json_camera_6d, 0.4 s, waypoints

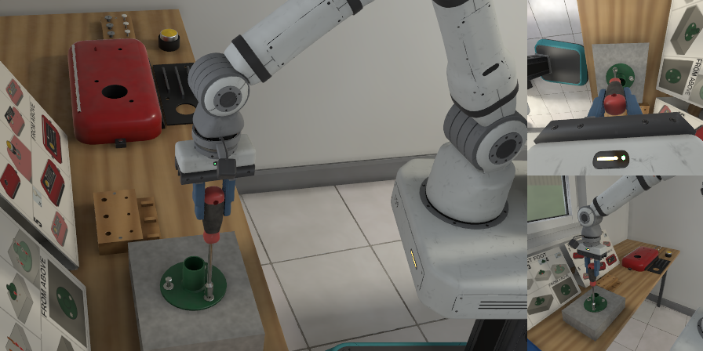R -79 51 1192, -8 78 62, -95 12 -28, 31. Base. Camera 1065, 7 -78 -63
{"arm": {"position": [-0.079, 0.051, 1.192], "rotation": [0.292, 0.609, -0.738, -0.953, 0.124, -0.276], "gripper": 0.031}, "base": [0.000, 0.000, 0.000]}

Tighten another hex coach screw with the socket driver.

{"arm": {"position": [-0.078, 0.051, 1.193], "rotation": [-0.304, 0.571, -0.763, -0.949, -0.251, 0.191], "gripper": 0.000}, "base": [0.000, 0.000, 0.000]}
